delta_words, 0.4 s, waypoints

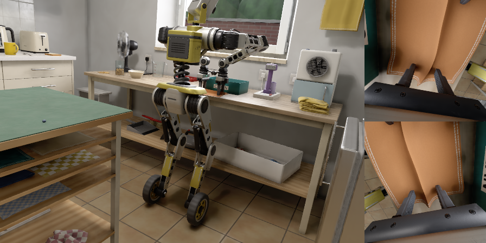R 299 328 1928, 0 100 0, 53 0 85, 52. L 174 327 2010, 0 100 0, -54 0 -84, 49. Base. Camera 1121, 2 28 96, 100 -8 0

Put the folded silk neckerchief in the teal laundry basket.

R down 2 close 6 L down 2 close 6
